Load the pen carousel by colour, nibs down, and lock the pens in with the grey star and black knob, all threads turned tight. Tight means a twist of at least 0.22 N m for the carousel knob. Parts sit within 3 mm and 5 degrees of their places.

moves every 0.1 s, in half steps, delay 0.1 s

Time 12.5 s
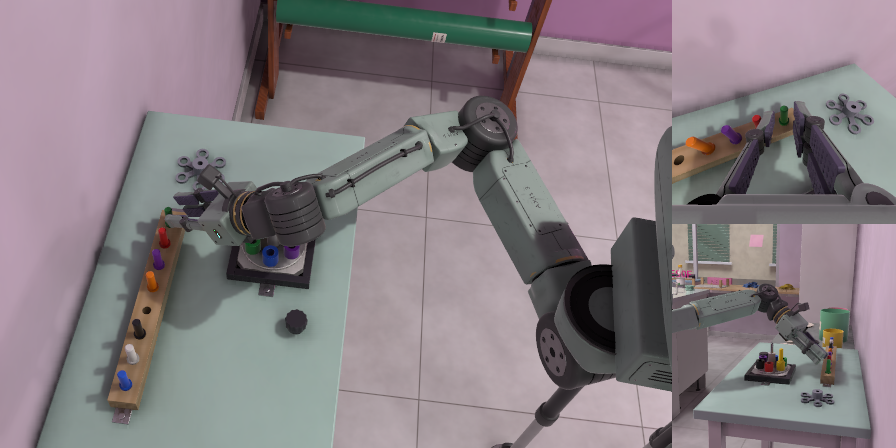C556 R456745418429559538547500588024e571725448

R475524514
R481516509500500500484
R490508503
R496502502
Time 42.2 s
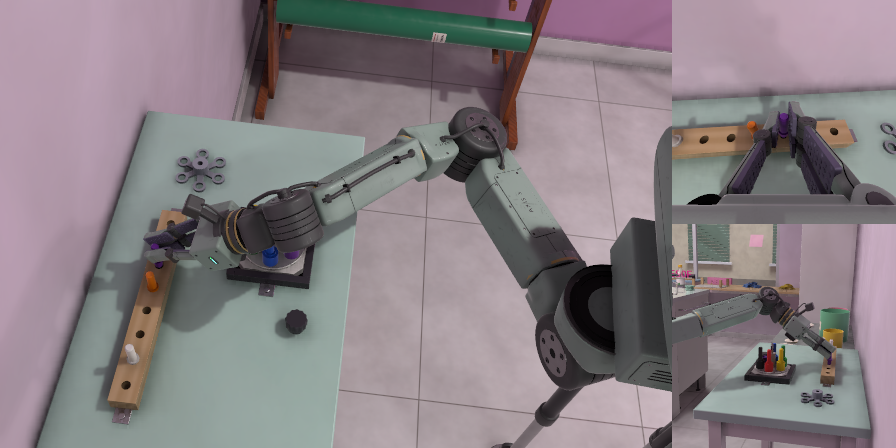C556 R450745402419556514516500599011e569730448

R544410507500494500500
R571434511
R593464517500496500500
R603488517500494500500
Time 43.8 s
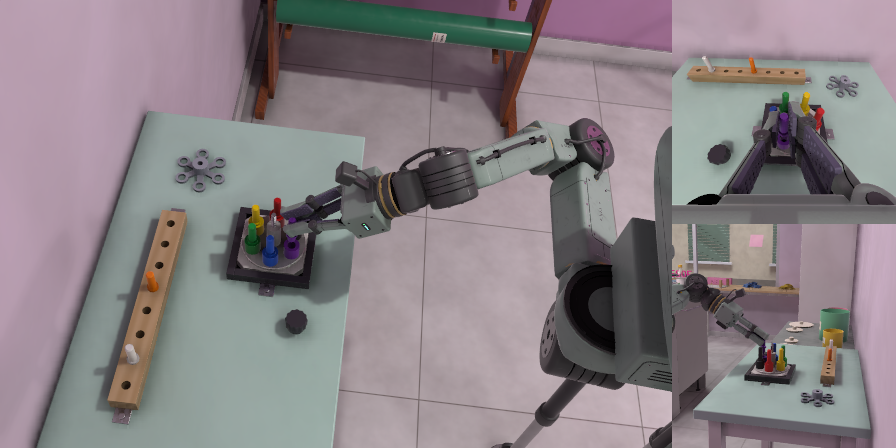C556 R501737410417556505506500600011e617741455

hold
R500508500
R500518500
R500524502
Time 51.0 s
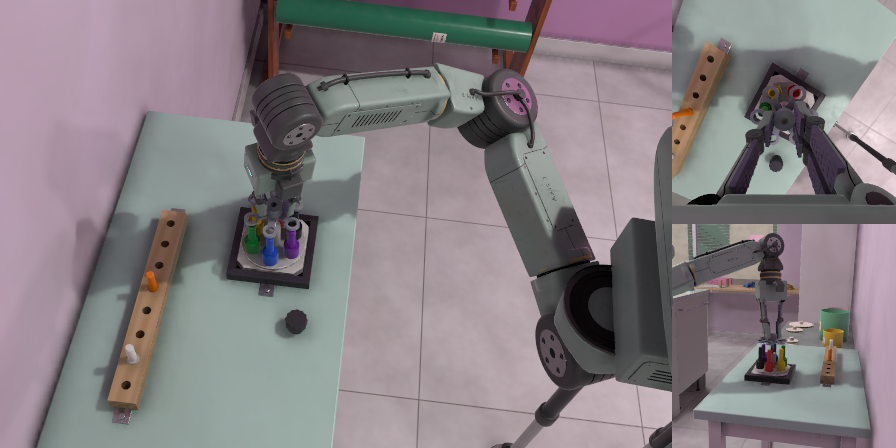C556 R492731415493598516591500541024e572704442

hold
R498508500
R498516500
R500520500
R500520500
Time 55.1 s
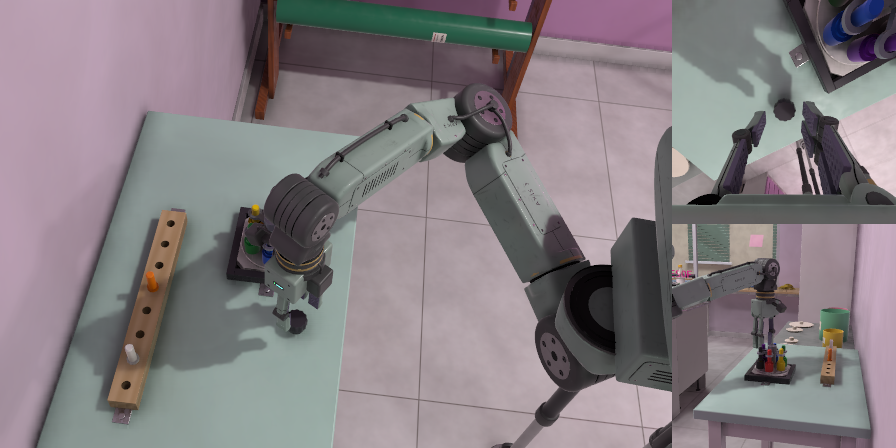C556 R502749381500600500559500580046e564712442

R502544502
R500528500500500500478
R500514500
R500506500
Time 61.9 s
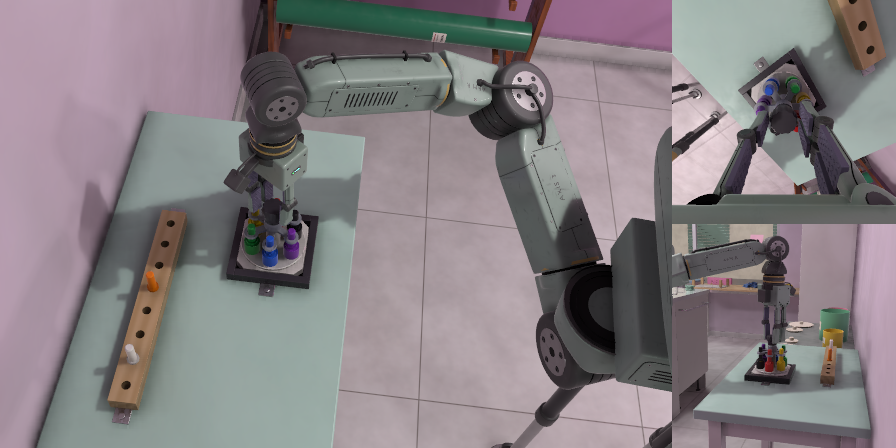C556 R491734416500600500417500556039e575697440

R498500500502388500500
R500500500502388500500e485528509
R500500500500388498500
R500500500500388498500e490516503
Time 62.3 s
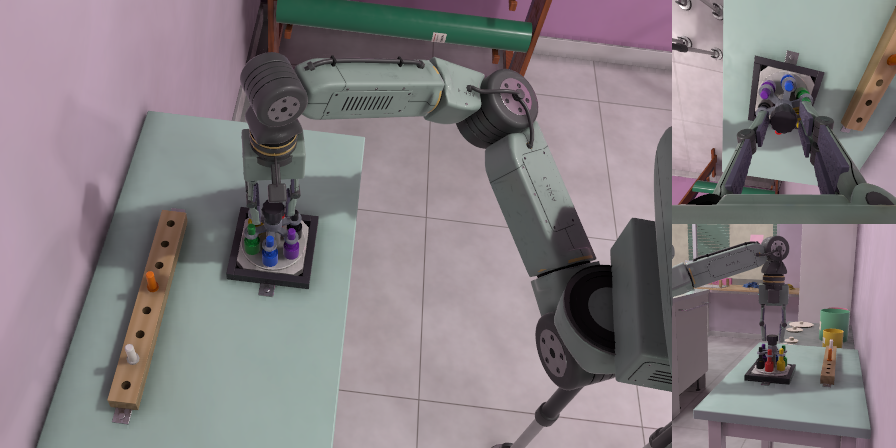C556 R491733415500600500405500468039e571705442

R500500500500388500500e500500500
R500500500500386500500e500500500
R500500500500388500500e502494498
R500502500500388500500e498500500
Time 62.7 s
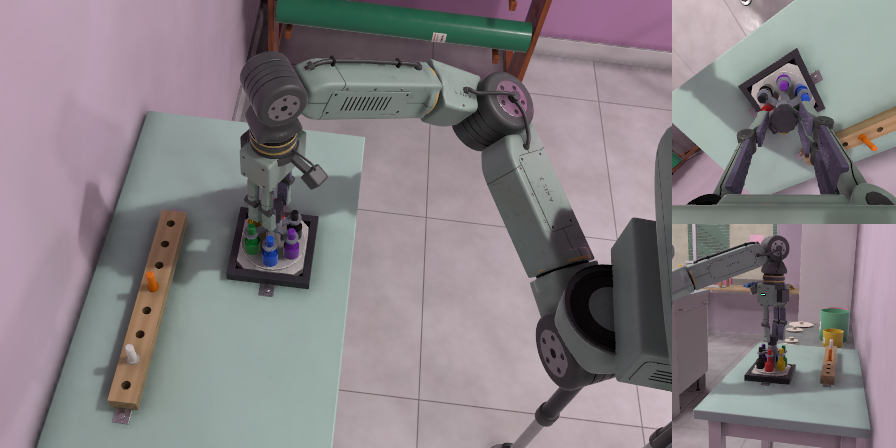C556 R491733415500600500458500409039e571706442

R500500500502386500500e502494498
R500500500500388500500e498496498
R500500502500386500500e496508502
R500498500500388500500e500500500
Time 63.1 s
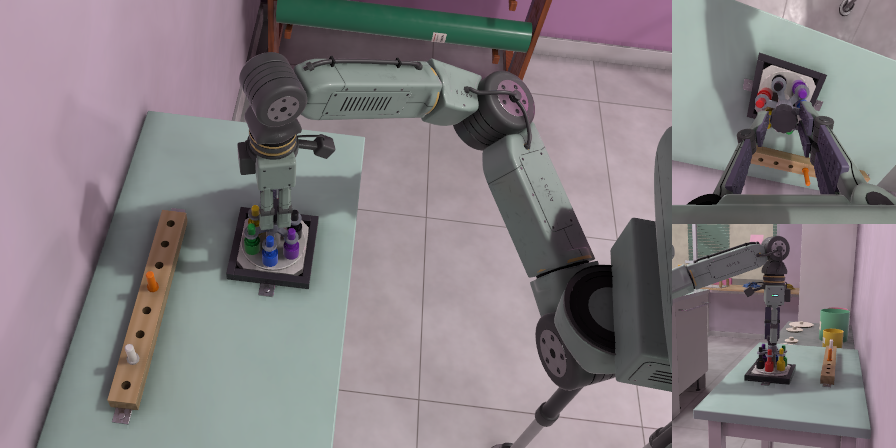C556 R491733416500600500538500407039e571706442

R500500500502386500500e498502500
R500500500502386500500e502494498
R500500500500384498500e500500500
R500500500500386498500e500500500
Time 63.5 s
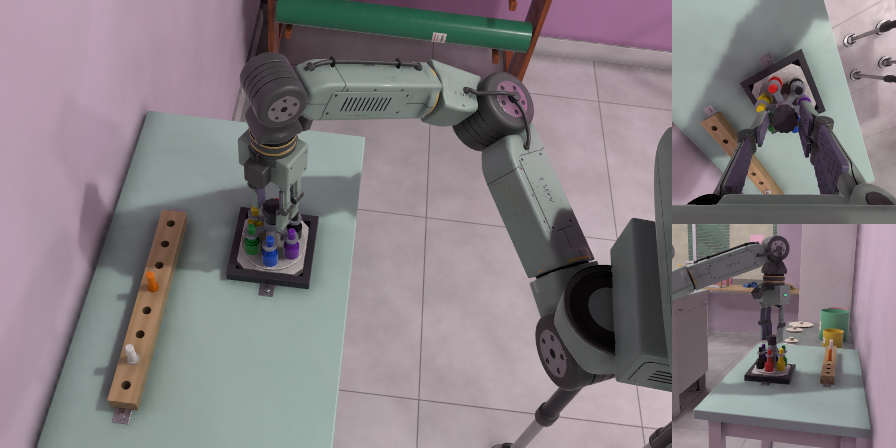C556 R491733416500600501594500466039e571705442

R500500500500388500500e502498500
R500500500500386500500e498506502
R500498500500388500500e500500500
R500500500500388500500e500500500
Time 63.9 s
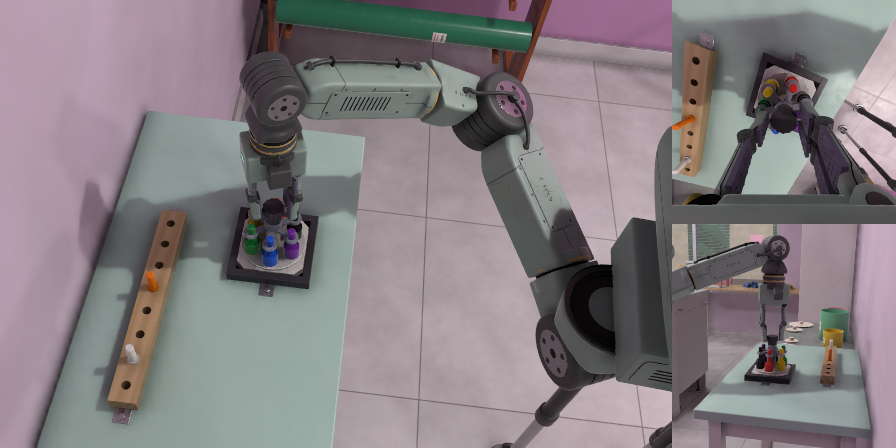C556 R491733415500600500593500537039e571706442

R500500500500414500500
R500500500500456500500
hold
hold
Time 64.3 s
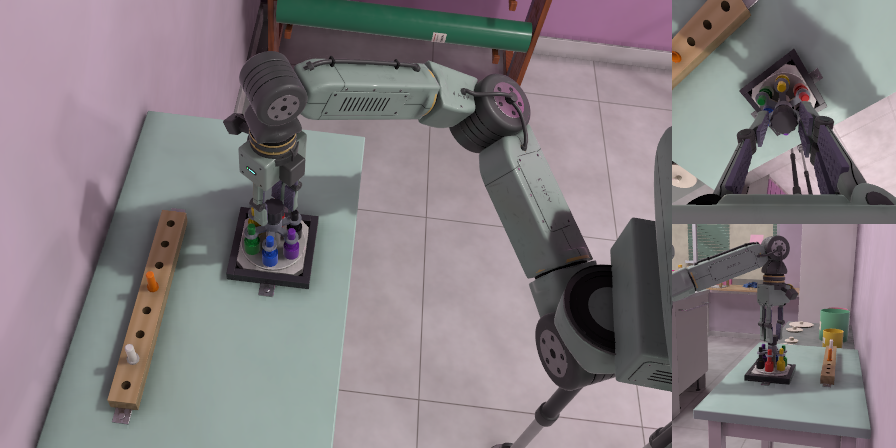C556 R491733416500600500564500577039e570707443

R500500500500500500485
hold
hold
hold
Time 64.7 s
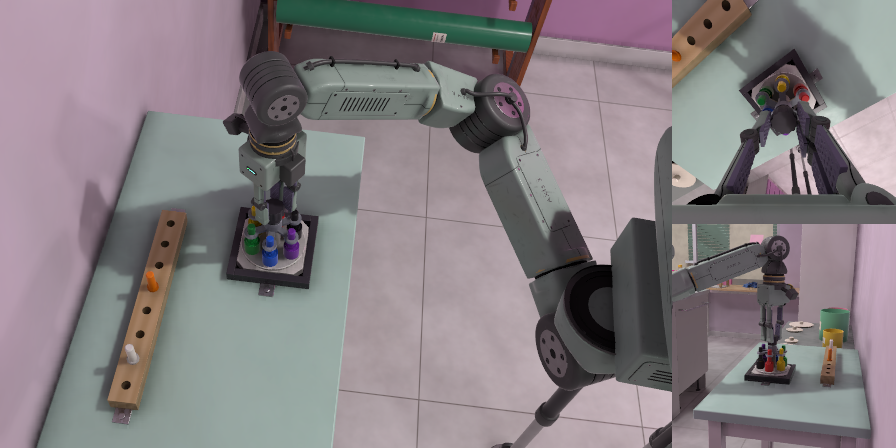C556 R491733416500600500564500577033e570707443

hold
hold
hold
hold
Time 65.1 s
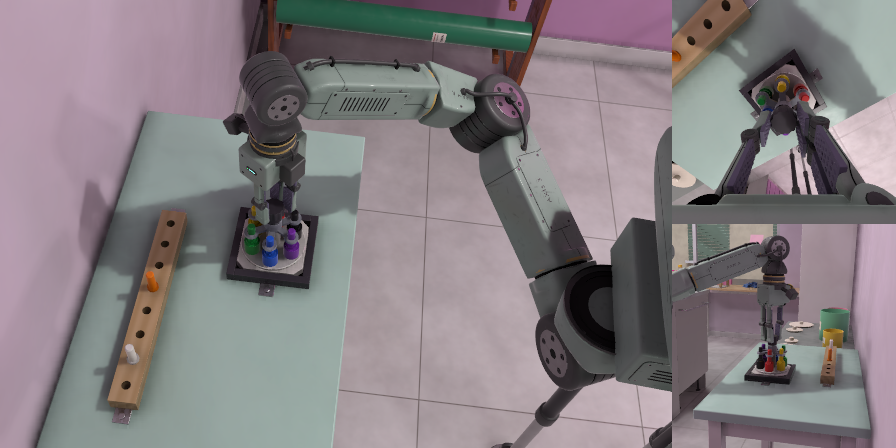C556 R491733416500600500564500577032e570707443

R500500498500526500500e506486496
R500500498500570500500
R500500500500602500500e515472493
R500502500500614500500
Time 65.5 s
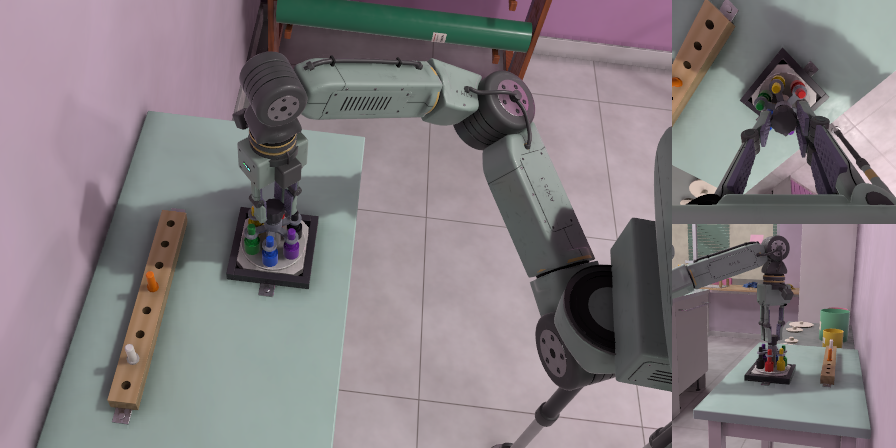C556 R491733416500600501585500552032e571705442

R500502500500614500500e517468491
R500502498500612500500
R500502498500616502500
R498502498500616502500e506488494
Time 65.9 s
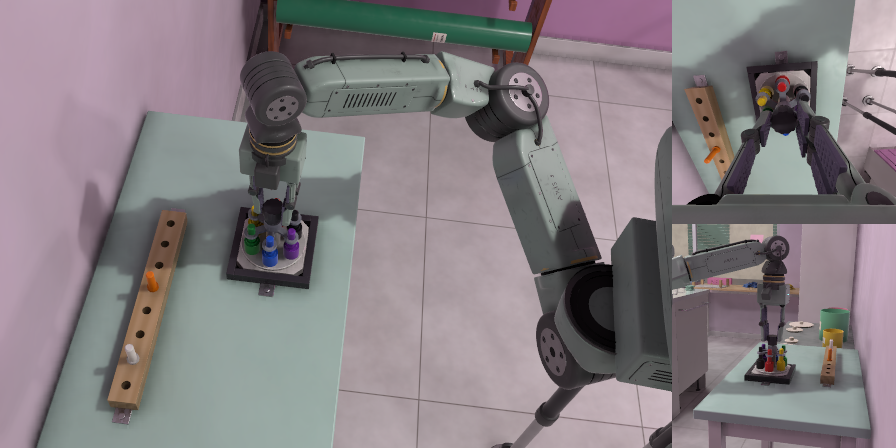C556 R492733416500600501592500462032e575697440

R498502500500614500500e502496498
R498502500500616502500e498500500
R498502500500614502500e502502502
R498502500500616502500e500504502
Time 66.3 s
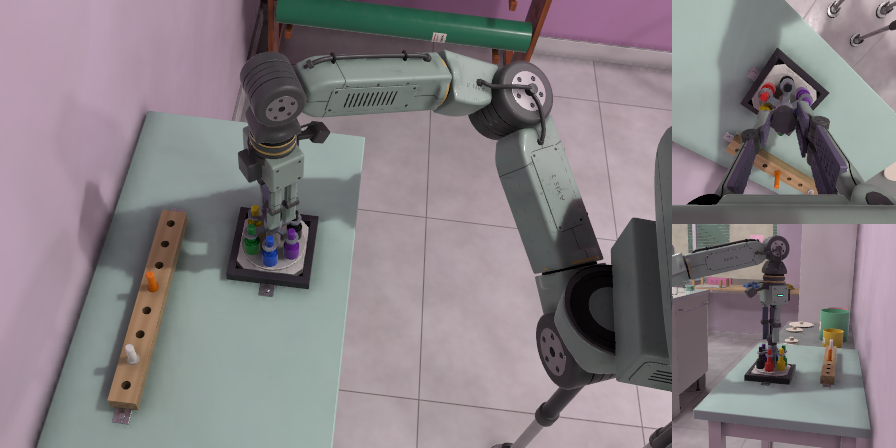C556 R492733416500600500544500410032e575697440

R496502500500616502500e498500500
R496502500500616502500e498500500
R498502500502616502500e498500500
R498502500502614502500e500502502
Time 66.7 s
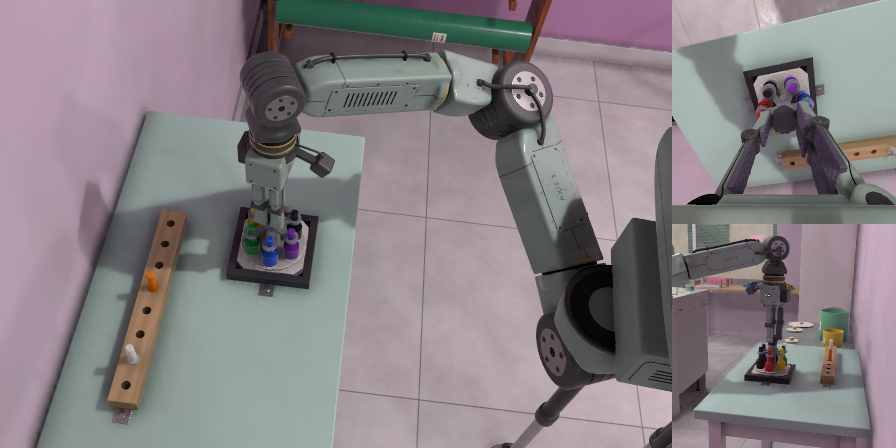C556 R492733415500600500452500412032e575697439

R498502502500614502500e502502502
R498502502500612502500e498500500
R498502502502616500500e500500500
R498502502500614500500e500504502
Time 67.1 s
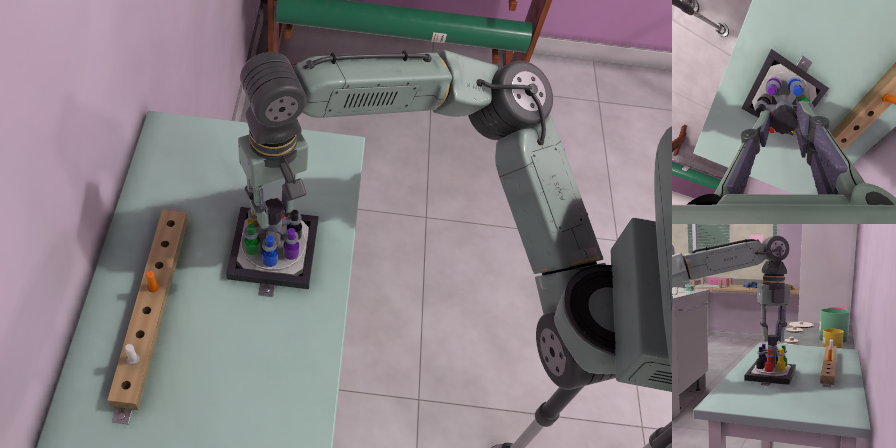C556 R492733415500600500403500476032e575697439

R498502502500616502500e502502502
R500502502502616502500e502500500
R500502502502614500500
R500502502500616500500
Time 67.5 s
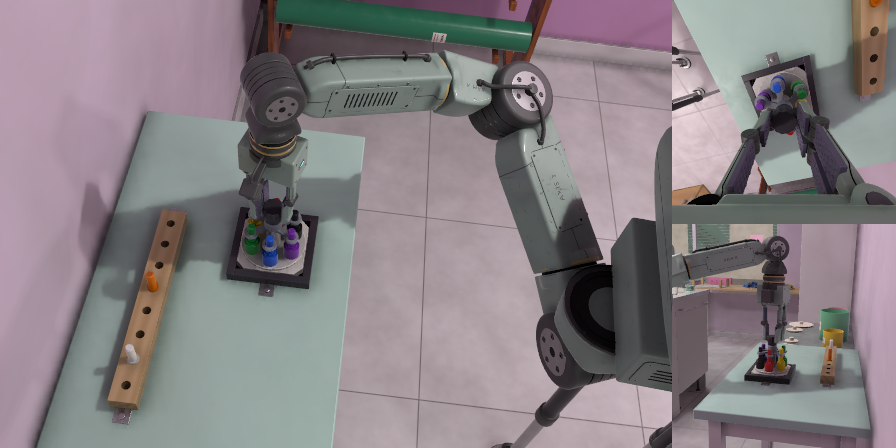C556 R492734415500600500412500547032e575697440

R500502502500590500500e513472487
R500502502502546500500
hold
R500502500
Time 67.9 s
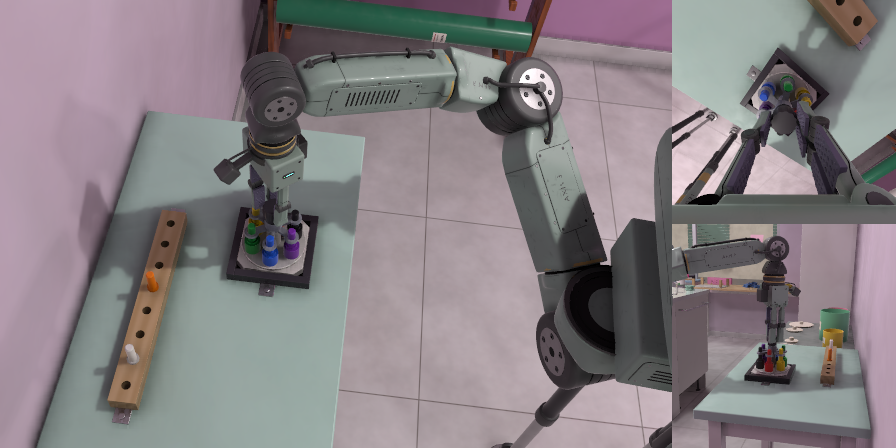C556 R491734415500600500446500584032e577692437

hold
R500502500500500500510
R500502500500500500507
hold
hold
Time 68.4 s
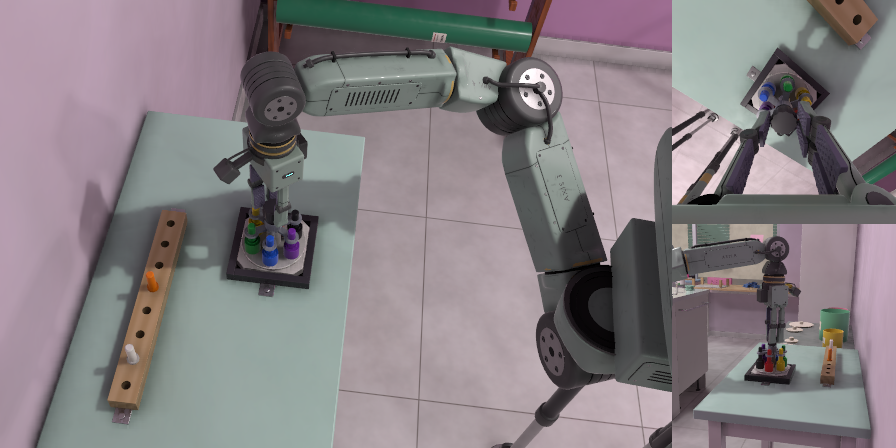C556 R491734415500600500447500585039e577692438

R500498500502474500500
R500500500500430500500
R500500500500398500500e487532515
R500500500500388500500
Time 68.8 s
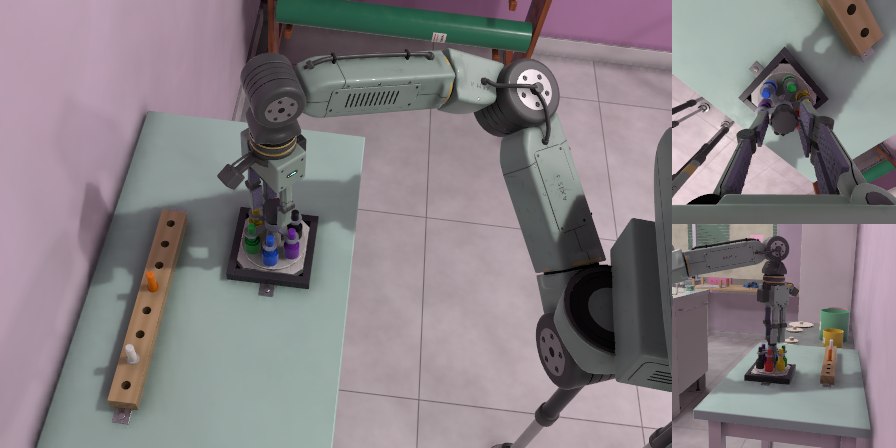C556 R492734415500600500422500563039e575697440

R500500500500384500500e485532513
R498500500500384500500
R500500500500388500500
R500500500500386498500e486526505
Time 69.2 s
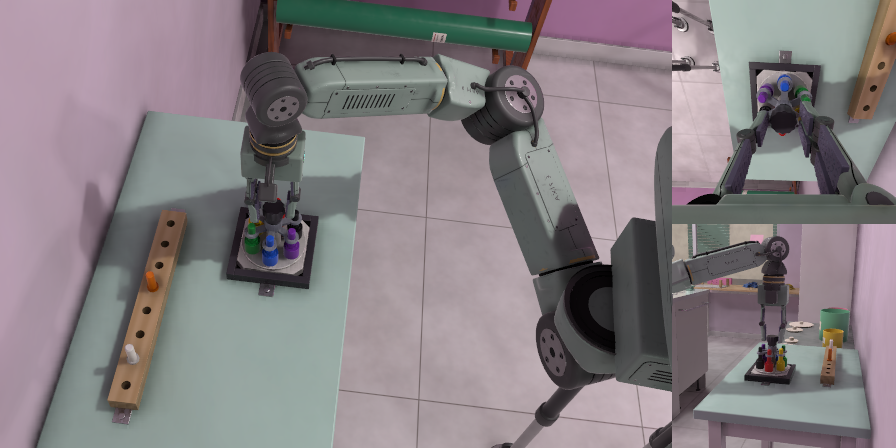C556 R491734415500600500400500495039e573702442

R500500500502384498500e492512501
R500500500502384500500e498500500
R500500500500388500500e500504502
R500500502500386500500e502496498
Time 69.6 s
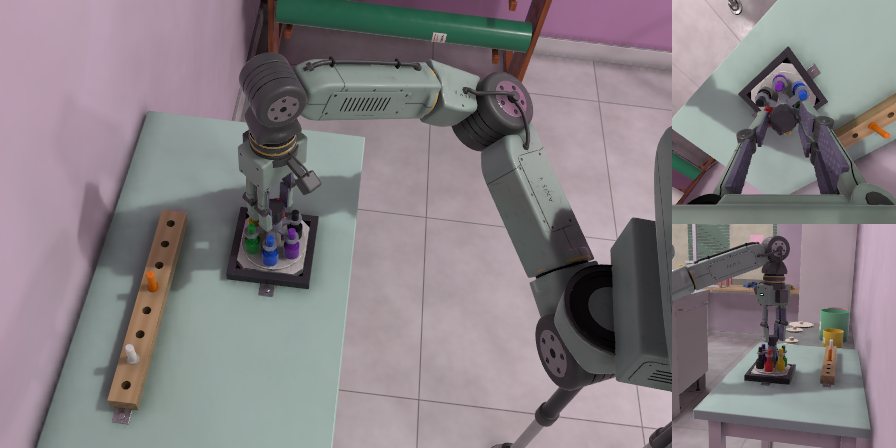C556 R491734415500600501445500417039e571706443

R500500500500386500500e498502500
R500500500500384500500e502494498
R500500500500384500500e500498500
R500500500500386500500e500498500
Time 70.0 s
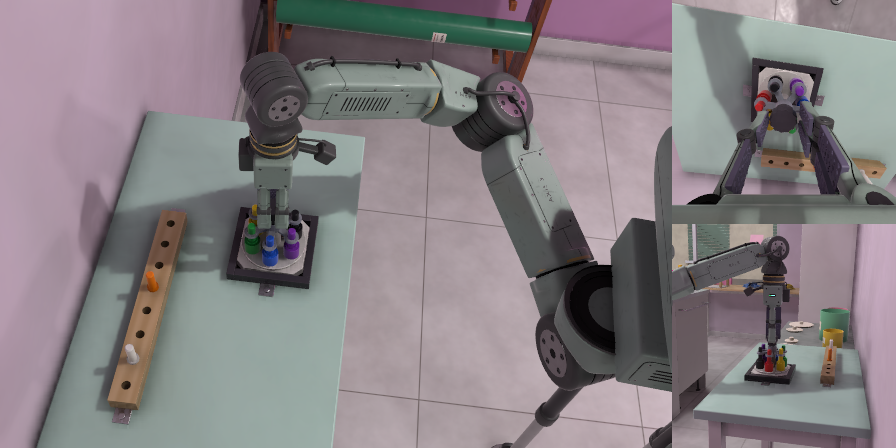C556 R491734415500600500514500401039e571706442

R500500500500386500500e500496498
R500500500502386500500
R500500500502386500500e498502500
R498500500500386500500e500496500
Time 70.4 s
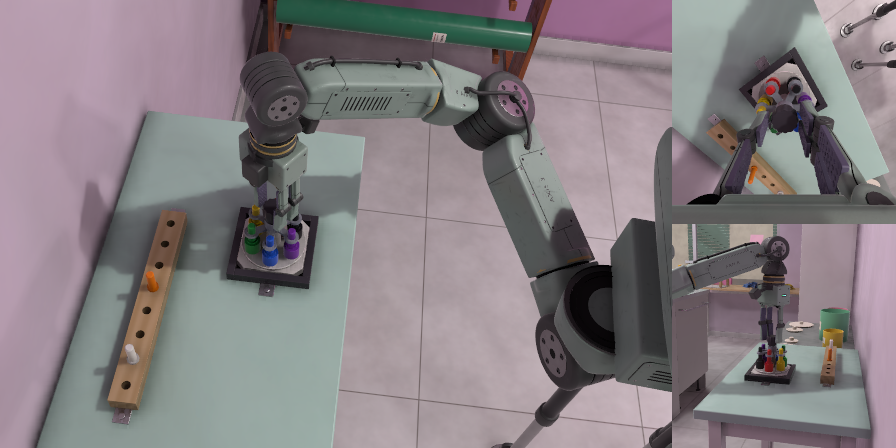C556 R492733416500600500583501444039e571706443

R500498500500388498500e500496498
R500500500500386500500e500500500
R500502500500386500500e500506502
R500500500500386500500e506496500
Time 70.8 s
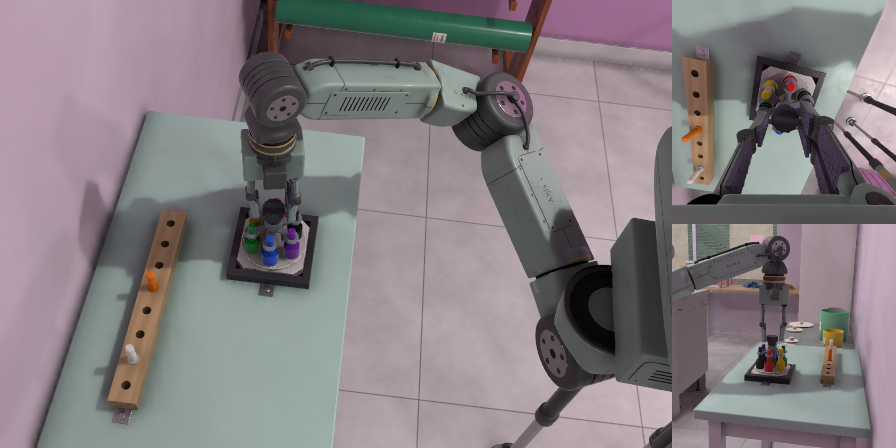C556 R491734415500600500597500524039e571706442

R500500500500410500500
R500498500500456500500e500494498
R500500500
hold
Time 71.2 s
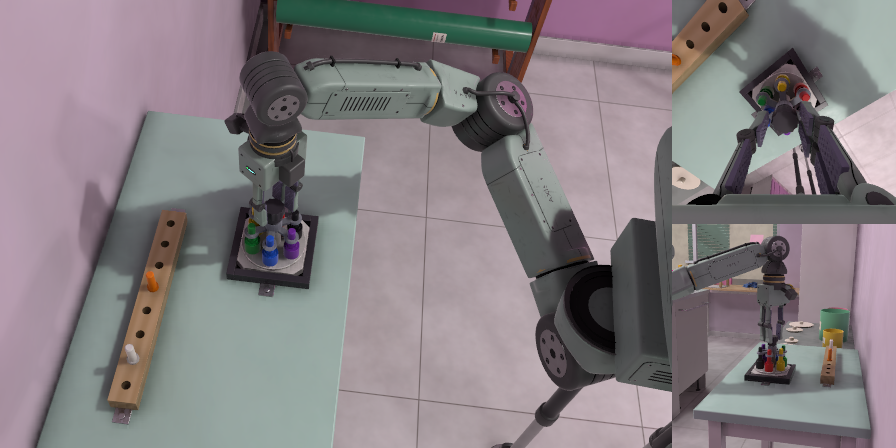C556 R491733415500600500566500575039e571705442

R500500500500500500485
hold
hold
hold
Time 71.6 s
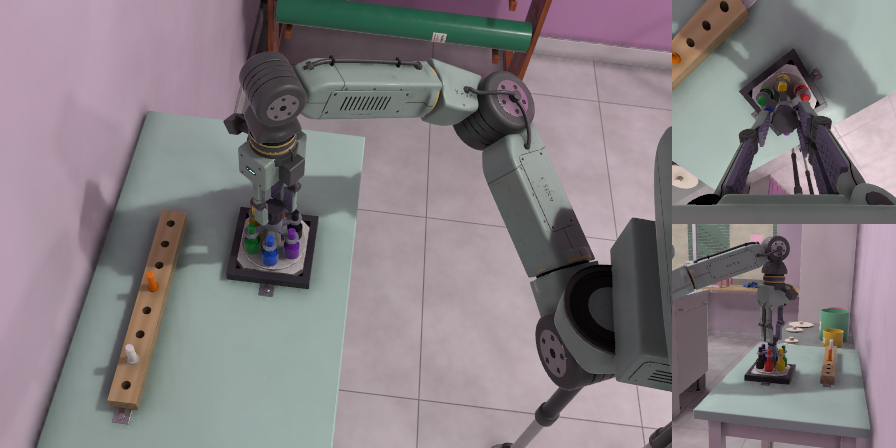C556 R491733416500600500566500575033e571705442

hold
hold
R500500500500500500490
hold
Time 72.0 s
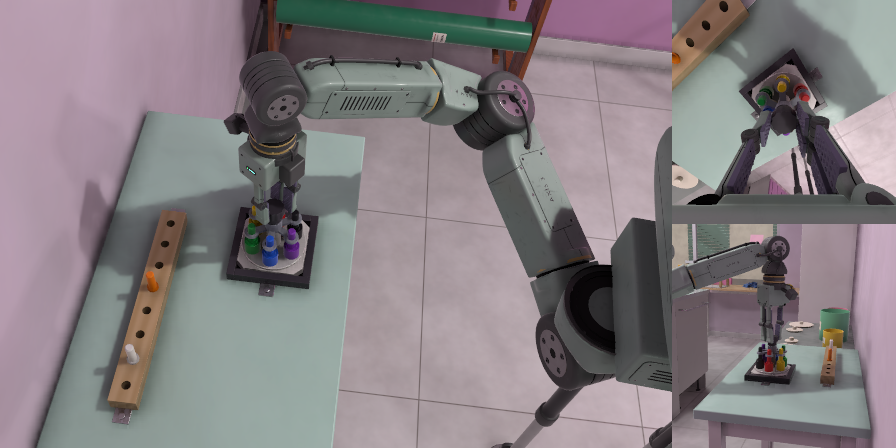C556 R491733416500600500566500575032e571705442

R500500500500526500500
R500500498500570500500e508482495
R500502498500602500500
R500502498500614500500e517468491
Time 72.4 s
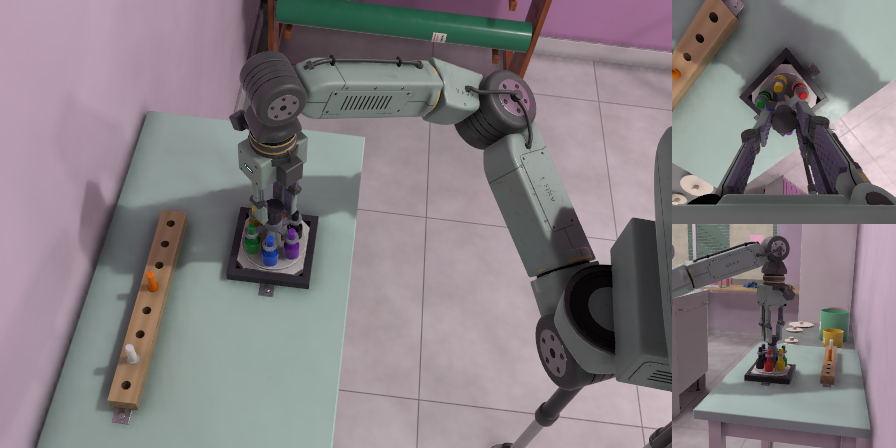C556 R491733416500600500587500550032e573702442

R500502498500612500500
R498502498500614500500e513466487
R498502498500614500500e504486494
R498502498500616502500
